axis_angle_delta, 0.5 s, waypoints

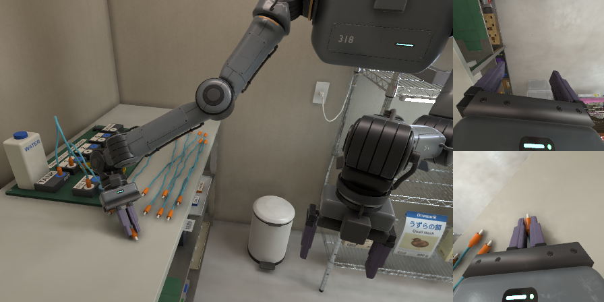R 440 -516 19, 38 60 -71, 84 -53 0, 12. L 534 -31 226, 0 0 -100, 0 100 0, 94. Base. Camera 905 -124 590, -84 -25 -48, -32 95 6

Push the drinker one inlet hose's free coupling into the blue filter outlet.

right position: -3.0 -4.0 5.4; rotation: -0.91 0.27 0.32 22.9; gripper: 0.0
base: 0.0 0.0 0.0
